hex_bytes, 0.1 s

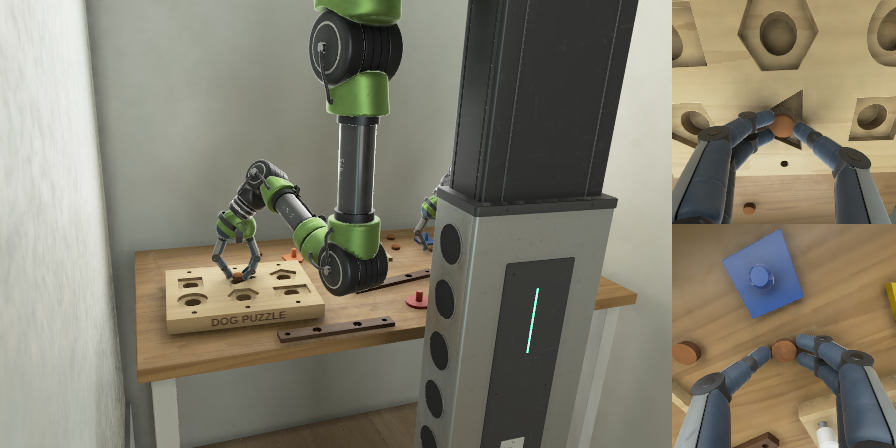R 310 546 1506, 0 100 0, 100 0 1, 28, tips 0 -23 145, 12 22 147, -12 22 147. L -216 510 1179, 0 100 0, -99 0 -17, 20, tips 0 19 145, 12 -19 147, -12 -17 147. Base. Camera 563, 1 31 95, 100 -4 0

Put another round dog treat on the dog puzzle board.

800800800800800800D7A80080E8008007EF7FF8007EF7FF8098077C6800800800CCA80081F8038007E18018007ED802800800800
